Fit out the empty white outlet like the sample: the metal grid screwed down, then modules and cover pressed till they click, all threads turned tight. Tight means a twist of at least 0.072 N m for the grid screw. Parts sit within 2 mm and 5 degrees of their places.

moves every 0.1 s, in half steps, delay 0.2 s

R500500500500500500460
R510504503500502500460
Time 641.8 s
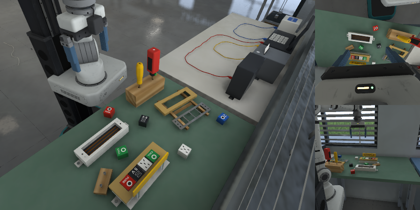C546 R461573362500600499543501590110e425519449

R526514506500504500460
R557530512500506500460
R586546520500510500460
R610556526500514500460
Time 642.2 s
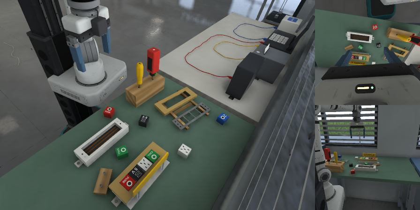C546 R465575363500600499545501589094e426519449

R620562526500518500460
R623564526501518498460
R624566527501518498460
R626564528501518498464
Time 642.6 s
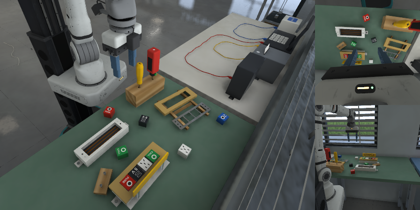C546 R486586368499600499554501584058e430520444

R626564528500518500500
R624564527501518498500
R624564527501518498500
R624566527501518498500
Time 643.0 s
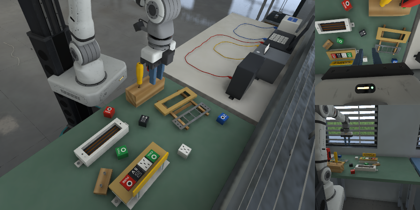C546 R511599373499600499564501577022e442522436

R624570527500518500500
R614580524500516497500
R601594521500516497500
R577608515501514498500
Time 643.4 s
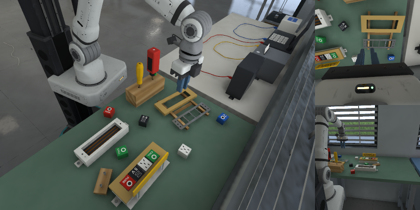C546 R536613378499600500573501569017e459528429

R555620511500510500500
R529606505
R512576502
R501540498
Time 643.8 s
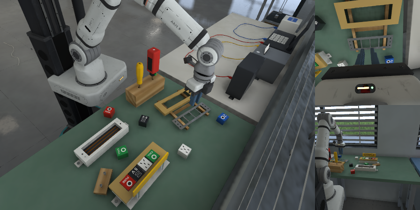C546 R550635381499600500578501563017e474537424

R498518499
hold
hold
hold
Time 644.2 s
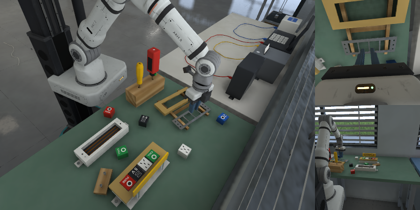C546 R551643382499600500578500563017e479541422

R500502500
R503518502
R506534505
R506542505
R503540502
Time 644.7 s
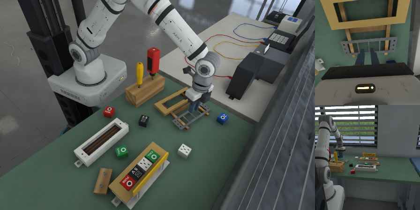C546 R551645382500600500578500563017e479541422

R500530500
R499524502
hold
hold
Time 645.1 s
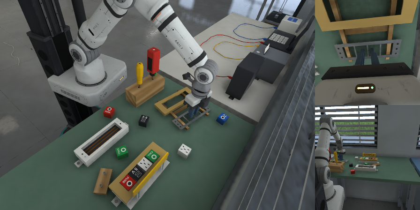C546 R552652382499600500578500563017e482544420

hold
R500500500500500500483
R500500500
hold
hold
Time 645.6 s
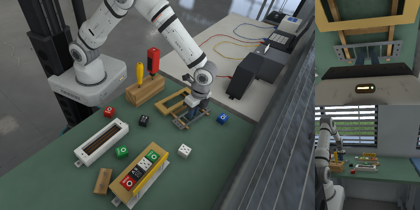C546 R552653382500600500578500563017e483544420

hold
hold
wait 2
R500480500
R497460498
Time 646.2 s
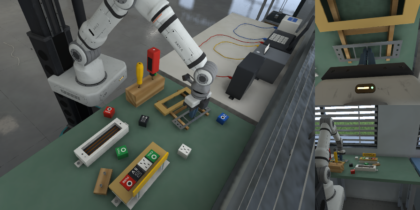C546 R552653382500600500578500563003e483544420

R479438491
R452432480500498500500
R418438465501496498500
R391456454500492500500
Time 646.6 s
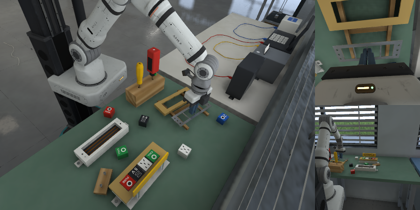C546 R550645381500600500578500563003e480542421

R374476446500492500500
R370484445500490500500
R370488445500490500500
R370488445499490502500
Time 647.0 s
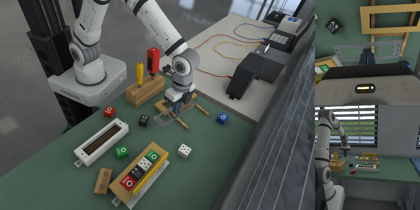C546 R528637372501600500575499567003e465533422

R371490447499490502500
R371490444499490502500
R371490444499490502500
R371490444500490503500
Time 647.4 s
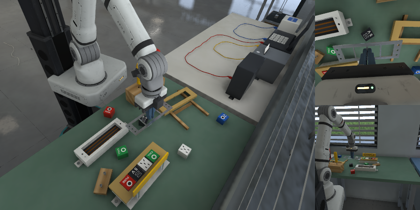C546 R502635361501600500570499572003e451528422

R371494444500490500500
R375502445500492500500
R392518453499494502500
R416536464
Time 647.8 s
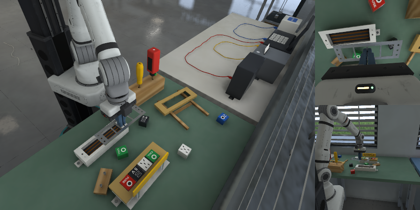C546 R476633350501600500565499576003e441525422

R453546478
R482544491
R498528499
hold
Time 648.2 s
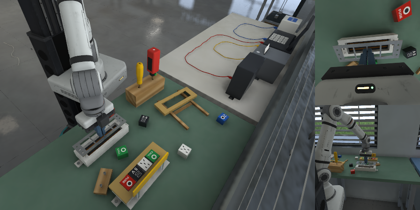C546 R461640344500600500563500577003e436526417

hold
R500500500
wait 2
R500504503500498500500
R500508503
R500510503
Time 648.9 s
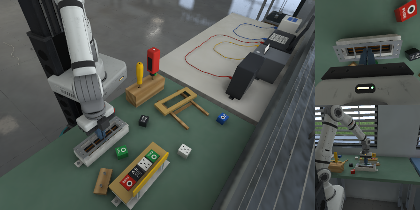C546 R461643344500600500563500577003e437527415

R500508503
R500506503
R502506501
R500508500
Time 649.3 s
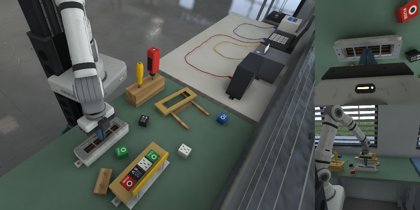C546 R461644345500600500563500578003e437528414

R500510500
R499508502
R500508500
hold
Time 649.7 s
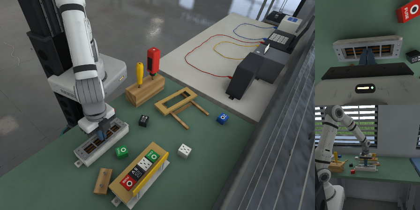C546 R462646345500600500562500578003e438528413

R500502500
hold
hold
hold
R500500500500500500517
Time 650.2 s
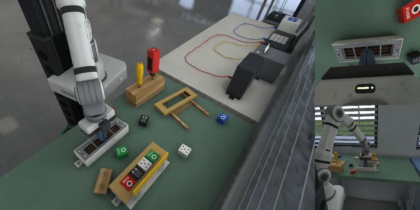C546 R461647345500600500562500578003e438528413

hold
hold
hold
hold
hold
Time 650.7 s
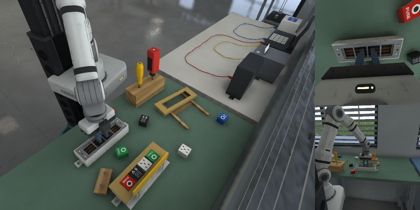C546 R462647345500600500562500578020e438528413

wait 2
R500480500
R500458500
R500434497
R502424488
R510432455
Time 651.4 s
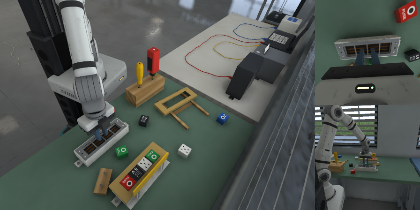C546 R461642345500600500562500578020e437527415

R519454421
R528486384
R529508370
R528536381
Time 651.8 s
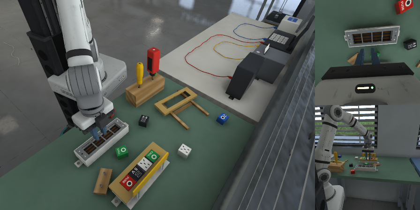C546 R464630334500600500563500578020e437527415

R520558407
R511564447
R503554480498500499500
R500530500
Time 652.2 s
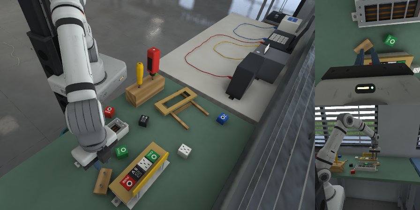C546 R469638313499600501563500578020e443539395

R499512502
hold
R500500500
hold
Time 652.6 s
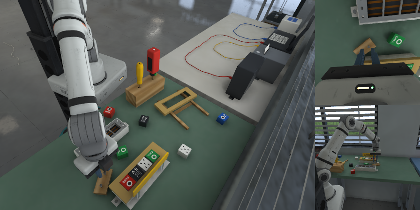C546 R469643312500600500562500578020e444542391

hold
R499510504
R498522509
R498528509
R499524504
R499518502
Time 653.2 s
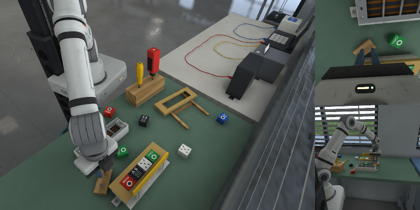C546 R469645312500600500562500578020e444542391

R500514500
R500508500
hold
hold
